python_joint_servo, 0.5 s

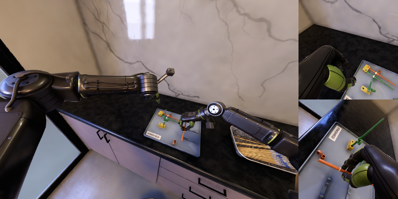R joints 49 65 -57 100 94 -57 -33, 460 -266 80, -4 2 -100, 53 85 -1, 3, tips 15 37 124, 24 55 126, 6 55 125, -10 42 56, -22 41 51. L joints 105 10 -98 95 60 -74 122, 534 -92 268, 16 -42 -90, -94 -35 0, 13, tips 15 -27 124, 15 -66 125, 6 -44 74, -10 -40 66, -21 -39 60. Torso joints 451. Base. Camera 110 -11 606, 78 -8 -62, -10 -100 0
right.servo_j([0.860, 1.127, -0.997, 1.752, 1.639, -0.995, -0.572])
right.gripper.move(0.003)
right.move_thumb(0.015, 0.037, 0.124)
right.move_index(0.024, 0.055, 0.126)
right.move_middle(0.006, 0.055, 0.125)
right.move_ring(-0.010, 0.042, 0.056)
right.move_little(-0.022, 0.041, 0.051)
left.servo_j([1.839, 0.175, -1.707, 1.665, 1.047, -1.291, 2.133])
left.gripper.move(0.013)
left.move_thumb(0.015, -0.027, 0.124)
left.move_index(0.015, -0.066, 0.125)
left.move_middle(0.006, -0.044, 0.074)
left.move_ring(-0.010, -0.040, 0.066)
left.move_little(-0.021, -0.039, 0.060)
torso.move(0.451)
base.move(0.000, 0.000, 0.000)

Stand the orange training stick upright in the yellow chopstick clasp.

right.servo_j([0.924, 1.078, -1.040, 2.185, 0.960, -1.081, 0.077])
right.gripper.move(0.000)
right.move_thumb(0.016, 0.047, 0.120)
right.move_index(0.023, 0.049, 0.124)
right.move_middle(0.006, 0.050, 0.123)
right.move_ring(-0.011, 0.044, 0.055)
right.move_little(-0.022, 0.042, 0.050)
left.servo_j([1.838, 0.173, -1.707, 1.662, 1.047, -1.290, 2.132])
left.move_middle(0.006, -0.044, 0.073)
